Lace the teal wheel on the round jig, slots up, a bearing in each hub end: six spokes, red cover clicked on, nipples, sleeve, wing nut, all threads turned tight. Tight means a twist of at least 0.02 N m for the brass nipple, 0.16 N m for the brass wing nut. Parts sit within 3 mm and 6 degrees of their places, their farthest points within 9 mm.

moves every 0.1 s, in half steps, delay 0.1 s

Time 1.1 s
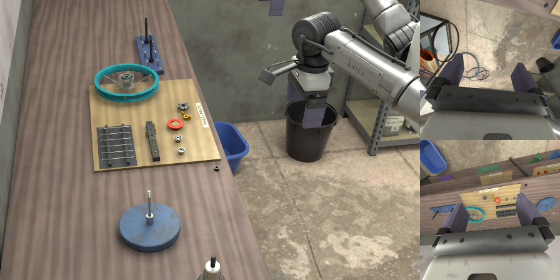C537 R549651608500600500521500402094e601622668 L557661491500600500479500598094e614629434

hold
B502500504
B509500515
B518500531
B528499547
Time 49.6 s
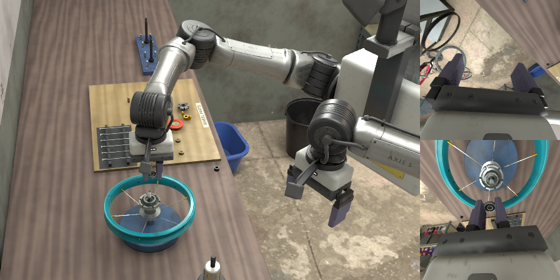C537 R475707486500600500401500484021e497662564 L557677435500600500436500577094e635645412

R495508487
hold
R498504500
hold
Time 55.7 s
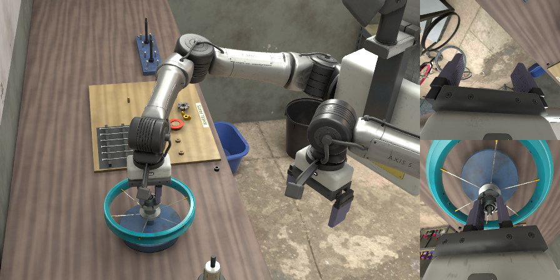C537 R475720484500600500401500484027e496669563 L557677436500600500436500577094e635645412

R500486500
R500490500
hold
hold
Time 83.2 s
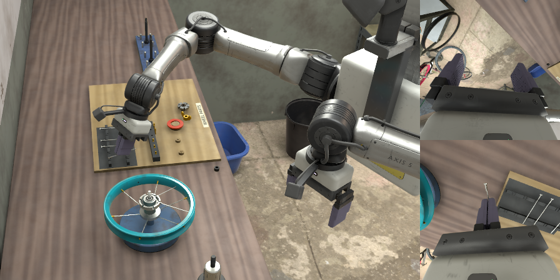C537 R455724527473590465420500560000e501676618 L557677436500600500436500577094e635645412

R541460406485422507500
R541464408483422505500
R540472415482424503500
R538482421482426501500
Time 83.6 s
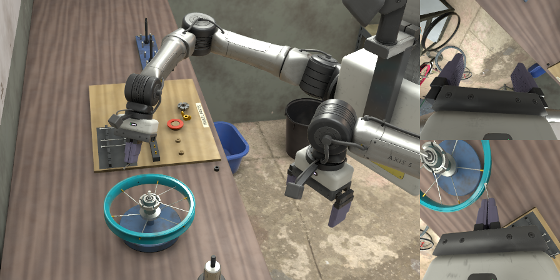C537 R463716508495584446400500509000e497676609 L557677436500600500436500577094e635645412

R534490432485434499500e483510442
R528494446487444498500
R521496461490458500500
R515500475494470499500
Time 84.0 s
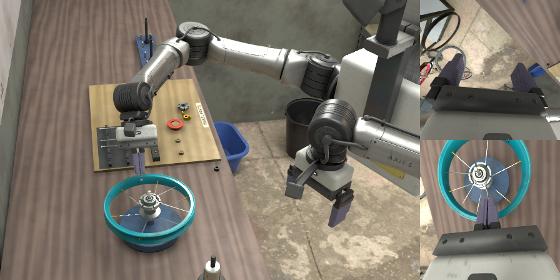C537 R469714497519578441405500469000e494679598 L557677435500600500436500577094e635645412

R509500486496484499500
R503498493498492498500
R502500498
hold
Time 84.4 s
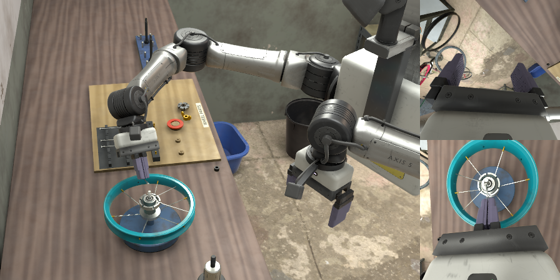C537 R470714495525577441408500461000e494680595 L557677436500600500436500577094e635645412

hold
hold
R498500500
hold
hold
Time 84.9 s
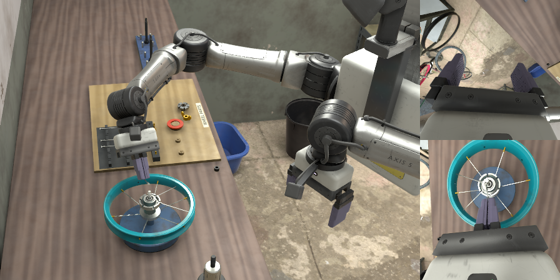C537 R470714495525577441408500461000e494680595 L557677436500600500436500577094e635645412

hold
R500506500
R500512500
R498522502502500502500
R498528502
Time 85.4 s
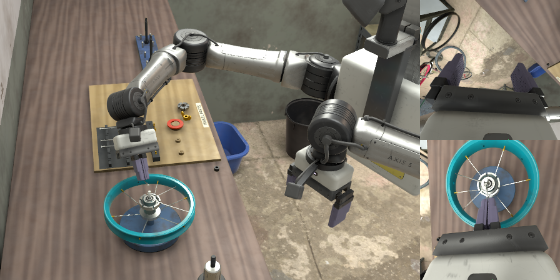C537 R470716495525577441408500461000e494681595 L557677436500600500436500577094e635645412

R498530502
R497528505
R497520507502500502500
R496510509504500501500
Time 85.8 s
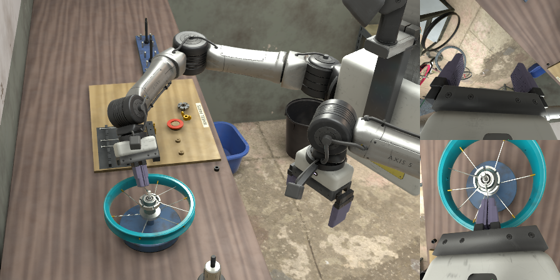C537 R470722495524578442408500461000e494683596 L557677436500600500436500577094e635645412

R495506507507500503500
R497506507509500504500
R500506502511500506500
R500506500513500506500
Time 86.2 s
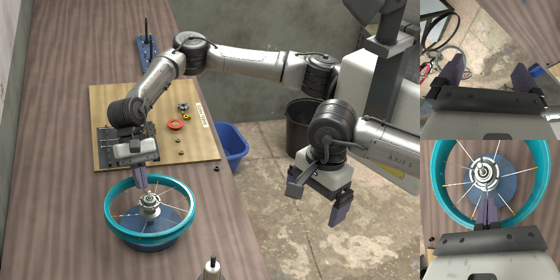C537 R469724497522582447408499461000e494682595 L557677436500600500436500577094e635645412

R500504498511500504500
hold
R500502500
hold
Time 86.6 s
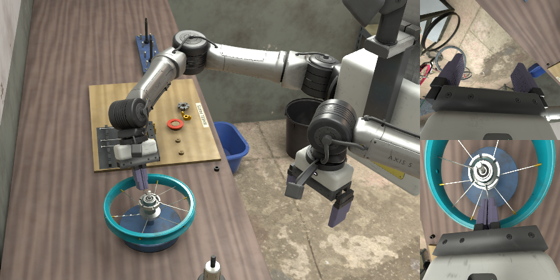C537 R469724497520585451408500461000e494681593 L557677436500600500436500577094e635645412

hold
R500502498502500500512
hold
hold
hold
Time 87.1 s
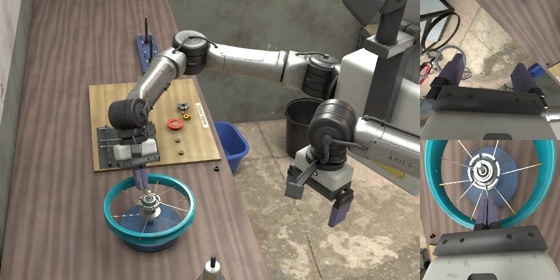C537 R469724497521585452408500461006e493681593 L557677436500600500436500577094e635645412

hold
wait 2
R500494500
R500486502
R496474511500492502500
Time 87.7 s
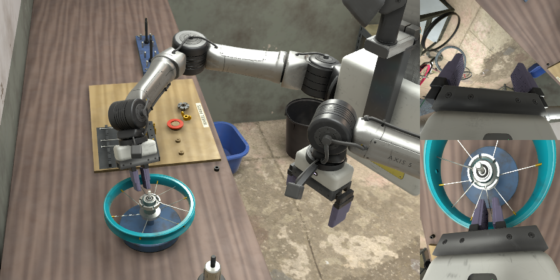C537 R469724497520585452408500461012e493680593 L557677436500600500436500577094e635645412

R489466527502482502500
R475468560507460503500e504486511
R465476590509440506500e502488510
R454490611510426508500e502498510
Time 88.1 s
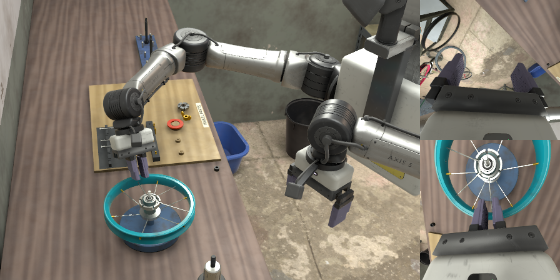C537 R465717508529588462421499439012e494678595 L557677436500600500436500577094e635645412

R452504617510424510500e502500510
R448522620510424510500
R446530621509426513500
R446540621507428513500
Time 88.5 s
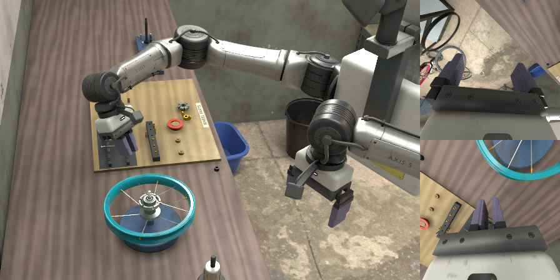C537 R455719529537591483458500409012e494679597 L557677436500600500436500577094e635645412

R447540616504432511500
R453538603502438510500
R460532585502448510500
R468524565502460508500
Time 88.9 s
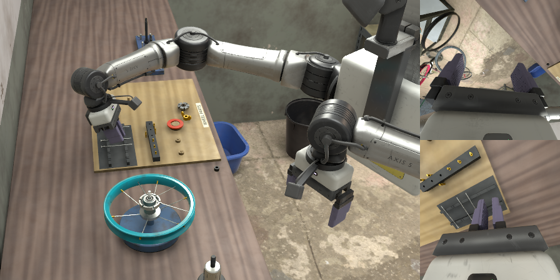C537 R445726551533594500503499400012e495682601 L557677436500600500436500577094e635645412

R477516547501472506500
R487510527501484504500
R492506514
R498504502500498502500
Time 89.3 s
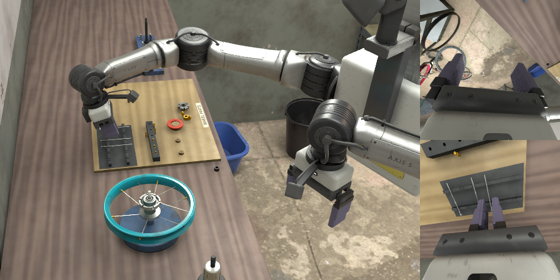C537 R441729560529595506520500402012e495683603 L557677436500600500436500577094e635645412

R500502500
R500500500
hold
hold
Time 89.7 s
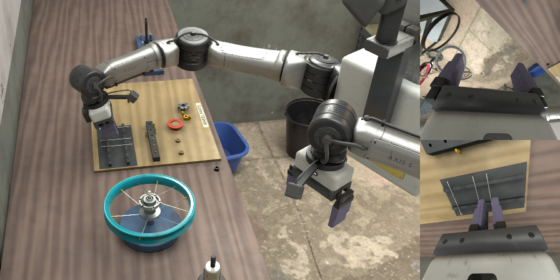C537 R441730560528596506521500402012e495683603 L557677436500600500436500577094e635645412

hold
R502504500
R506512501
R515528505500500498500
R524542506e507510523
